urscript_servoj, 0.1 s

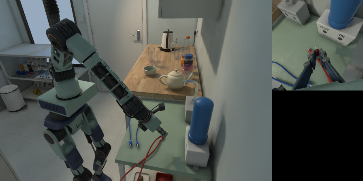R joints 36 45 27 103 31 28 -101, 595 1 103, 32 47 -82, 83 -56 0, 14. Torso joints 432. Camera 752 -616 716, -37 78 -50, 91 41 -4
servoj([0.6312, 0.7934, 0.4774, 1.8029, 0.5437, 0.4853, -1.7598])
rq_move(230)
set_torso([0.432])

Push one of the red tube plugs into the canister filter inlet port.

servoj([0.5906, 0.7741, 0.4540, 1.8369, 0.6057, 0.3664, -1.6548])
rq_move(255)
